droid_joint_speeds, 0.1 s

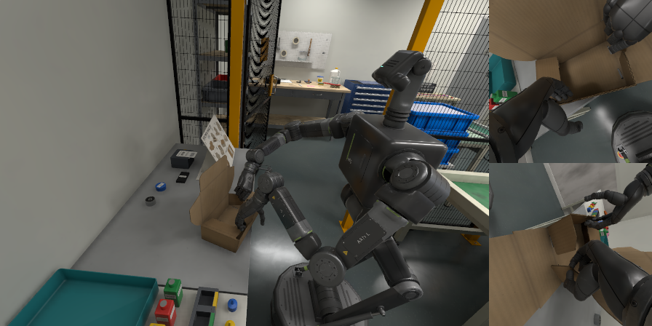R joints 59 45 -80 93 88 -37 -72, 494 -116 848, 46 7 -88, -15 99 0, 0, tips 17 36 106, 19 50 108, 7 45 63, -10 43 56, -22 42 51. L joints 34 15 -43 107 20 -104 43, 424 66 877, -27 2 -96, -96 6 27, 60, tips 15 -10 124, 21 -84 126, 4 -84 125, -12 -88 120, -27 -86 110. Torso joints 340. Base. Camera 451 715 1523, 3 -87 -49, -100 -6 5

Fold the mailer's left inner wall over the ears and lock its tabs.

[0.00, 0.00, 0.00, 0.00, -0.01, 0.00, 0.01, 0.99, 0.000, 0.000, 0.000, 0.000, 0.000, 0.000, 0.000, 0.000, 0.000, 0.000, 0.000, 0.000, 0.000, 0.000, 0.000, 0.16, -0.09, 0.08, -0.30, 0.28, -0.18, -0.17, 0.37, 0.000, 0.000, 0.000, 0.000, 0.000, 0.000, 0.000, 0.000, 0.000, 0.000, 0.000, 0.000, 0.000, 0.000, 0.000, 0.000, 0.000, 0.000, 0.00]
